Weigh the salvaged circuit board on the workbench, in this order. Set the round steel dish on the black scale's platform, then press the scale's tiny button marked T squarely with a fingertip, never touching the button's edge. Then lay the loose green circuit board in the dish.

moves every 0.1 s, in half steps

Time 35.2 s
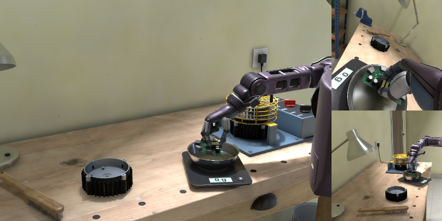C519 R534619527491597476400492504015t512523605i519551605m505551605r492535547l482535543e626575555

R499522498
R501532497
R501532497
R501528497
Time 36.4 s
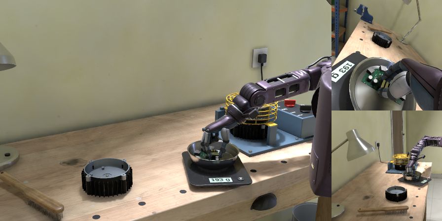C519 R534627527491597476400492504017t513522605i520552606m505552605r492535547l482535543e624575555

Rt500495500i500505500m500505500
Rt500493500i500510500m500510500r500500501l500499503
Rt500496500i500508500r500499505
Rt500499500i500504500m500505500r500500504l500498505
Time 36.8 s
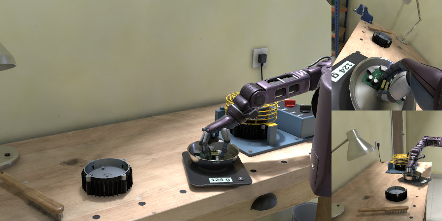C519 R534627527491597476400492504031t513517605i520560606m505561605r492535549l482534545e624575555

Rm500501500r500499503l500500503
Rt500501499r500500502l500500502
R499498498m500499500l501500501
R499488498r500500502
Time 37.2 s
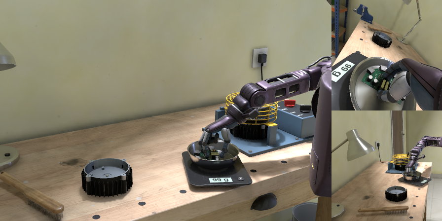C519 R534627527491597476400492504031t513517604i520561606m505562605r492535553l482534548e624575555

R499472498l500500501
R496450498r500500502l500500501
R492432498t500494501i500506500m500506500
R479418502t500485501i500515500m500515500
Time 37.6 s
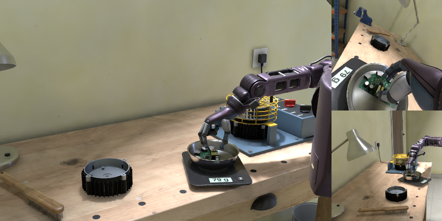C519 R534621528491597476400492504031t513517604i520561606m505561605r492534554l482533549e625574555

R469410504r500499501
R461408507
R461412507
R469434504
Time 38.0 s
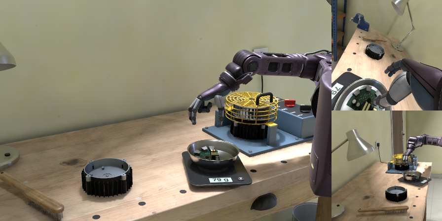C519 R528603529491597476400492504059t513503605i520575606m505575605r492534556l482533549e618571558

R479456502
R490478499
R497490499
hold
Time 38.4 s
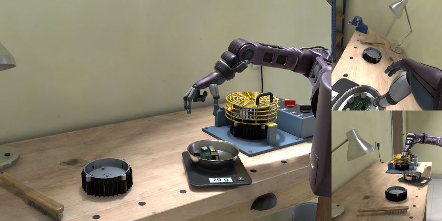C519 R525595530491597476400492504061t513502605i520576606m505576605r492534556l482533549e614569558

hold
hold
hold
hold
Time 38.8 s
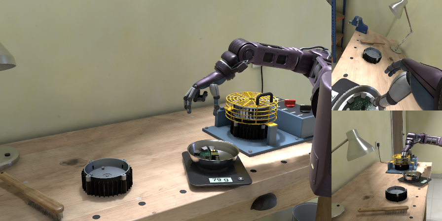C519 R525595530491597476400492504061t513502605i520576606m505576605r492534556l482533549e615569558

hold
hold
hold
hold
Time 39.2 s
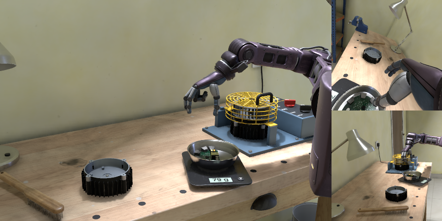C519 R525595530491597476400492504061t513502605i520576606m505576605r492534556l482533549e615569558

done
